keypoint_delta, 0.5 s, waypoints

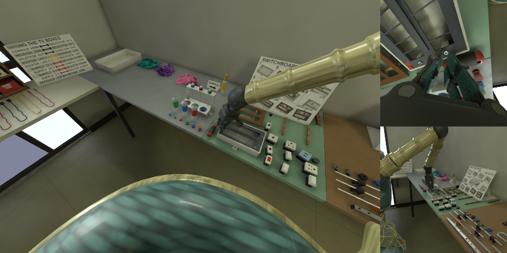R 178 543 458, -7 97 22, -96 -1 -27, 14. Base. Camera 602, 0 77 63, 100 0 0

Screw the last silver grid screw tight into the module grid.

R506499503465500504481500464 B500500500
